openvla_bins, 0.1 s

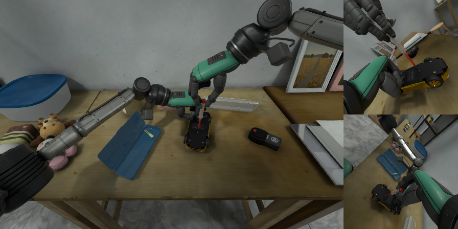R 86 -31 409, 2 72 70, -99 -6 9, 2, tips 15 37 124, 23 56 125, 6 53 125, -10 43 56, -22 41 51. L 95 14 531, 51 62 60, -86 39 33, 0, tips 21 -44 80, 17 -47 124, 6 -43 74, -10 -40 66, -23 -39 60. Base. Head 5 25. Camera 418, -2 -75 -67

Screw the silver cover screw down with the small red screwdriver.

126 127 129 125 131 127 0 128 127 129 128 128 128 128 128 128 128 128 128 128 128 128 128 128 128 128 128 128 0 128 128 128 128 127 128 128 128 128 128 128 128 128 128 128 128 128 128 128 128
